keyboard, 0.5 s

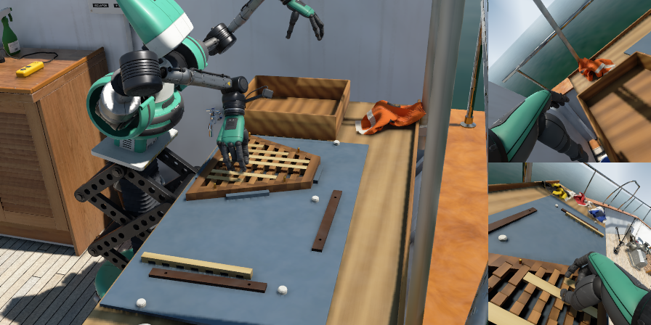R -44 750 1371, 17 98 -4, -29 2 -96, 7, tips 15 30 124, 21 68 126, 6 34 76, -13 69 122, -19 33 63. L 187 576 2001, 0 100 0, -95 0 32, 96, tips 15 12 123, 21 -106 124, 4 -106 125, -12 -107 122, -28 -104 102. Base. Camera 1677, -3 48 88, 100 6 0

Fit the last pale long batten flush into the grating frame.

R> a33 f1 s111 q1 j1
